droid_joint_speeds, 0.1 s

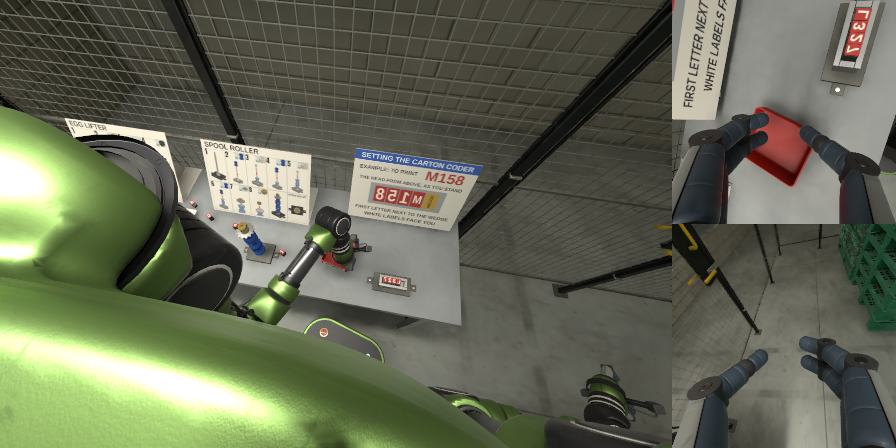R joints 73 -4 91 66 -57 40, 336 -685 154, 40 -71 -58, -90 -42 -11, 35, tips 0 -26 146, 12 25 147, -12 26 147. L joints -10 -14 113 25 -109 31, 395 108 125, 40 -16 -90, -87 -38 -32, 34, tips 0 26 146, 12 -25 146, -12 -25 147. Torso joints 816. Base. Head 26 63. Camera 88 27 952, 41 20 -89, 44 -90 0

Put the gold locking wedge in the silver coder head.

[0.00, 0.00, 0.00, 0.00, 0.00, 0.00, 0.73, 0.000, 0.000, 0.000, 0.000, 0.000, 0.000, 0.000, 0.000, 0.000, 0.71, -0.07, 0.21, -0.23, -0.06, -0.02, 0.73, 0.000, 0.000, 0.000, 0.000, 0.000, 0.000, 0.000, 0.000, 0.000, 0.000, 0.000, 0.000, 0.00, 0.00, 0.00]
